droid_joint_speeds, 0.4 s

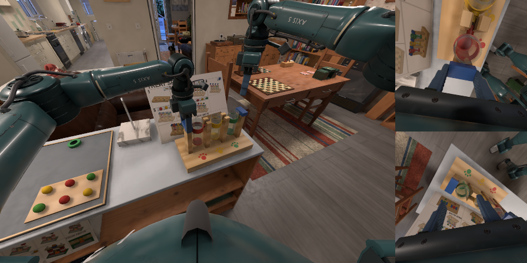R joints 113 20 -105 55 -68 98 -37, 582 -174 1140, -1 0 -100, -94 35 1, 63. L joints 94 18 -88 81 -86 93 -3, 503 43 1027, 0 -1 -100, -92 -40 0, 50. Torso joints 415. Base. Camera 113 0 1349, 74 0 -67, 0 -100 0

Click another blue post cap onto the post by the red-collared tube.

[-0.01, -0.02, 0.00, -0.03, 0.00, 0.00, -0.02, 0.42, -0.04, 0.01, -0.02, 0.00, -0.03, -0.04, -0.01, 0.63, 0.000, 0.000, 0.000, 0.000]
